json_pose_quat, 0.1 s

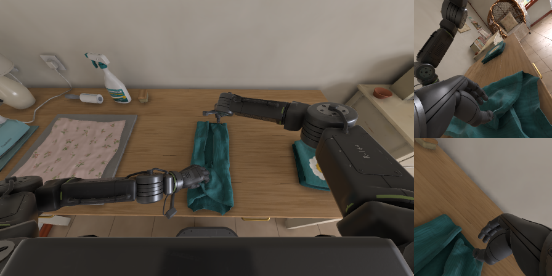R 631 -53 860, 0 0 -100, 100 5 0, 20, tips 13 23 104, 17 56 105, 3 56 105, -11 56 102, -24 57 92. L 310 21 864, 14 -25 -96, -47 83 -28, 20, tips 12 -23 105, 18 -55 105, 3 -56 105, -10 -56 102, -23 -58 92. Base. Head 0 54. Camera 127 1 1403, 58 0 -81, 0 -100 0
{"right": {"position": [0.631, -0.053, 0.860], "rotation": [0.002, 0.689, 0.725, 0.000], "gripper": 0.020, "thumb": [0.013, 0.023, 0.104], "index": [0.017, 0.056, 0.105], "middle": [0.003, 0.056, 0.105], "ring": [-0.011, 0.056, 0.102], "little": [-0.024, 0.057, 0.092]}, "left": {"position": [0.310, 0.021, 0.864], "rotation": [0.036, -0.252, 0.957, -0.139], "gripper": 0.020, "thumb": [0.012, -0.023, 0.105], "index": [0.018, -0.055, 0.105], "middle": [0.003, -0.056, 0.105], "ring": [-0.010, -0.056, 0.102], "little": [-0.023, -0.058, 0.092]}, "base": [0.000, 0.000, 0.000], "head": [-0.001, 0.950]}

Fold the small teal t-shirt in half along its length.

{"right": {"position": [0.628, -0.063, 0.880], "rotation": [0.002, 0.641, 0.767, 0.000], "index": [0.017, 0.056, 0.106], "ring": [-0.010, 0.057, 0.102]}, "left": {"position": [0.317, 0.031, 0.884], "rotation": [0.031, -0.248, 0.961, -0.121], "middle": [0.003, -0.056, 0.106], "ring": [-0.010, -0.057, 0.102], "little": [-0.023, -0.057, 0.091]}}
